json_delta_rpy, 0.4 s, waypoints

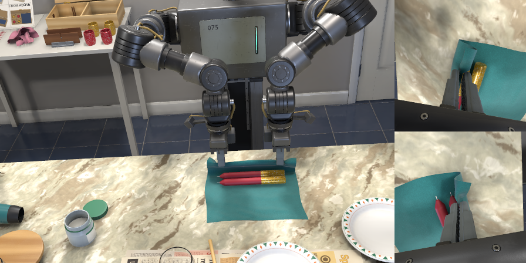R 507 -51 59, 0 0 -100, -100 2 0, 2. L 510 120 59, 0 0 -100, 100 -2 0, 6. Base. Camera 1592 17 987, -80 -9 -60, -4 99 -10

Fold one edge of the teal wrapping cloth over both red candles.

{"right": {"position": {"x": 62.1, "y": -1.3, "z": -15.7}, "rotation": {"roll": -0.1, "pitch": -0.1, "yaw": 0.0}}, "left": {"position": {"x": 62.4, "y": -1.0, "z": -15.6}, "rotation": {"roll": 0.1, "pitch": 0.0, "yaw": 0.0}, "grip": 0.03}, "base": {"forward": -0.1, "left": 0.0, "turn_left": 0.0}}
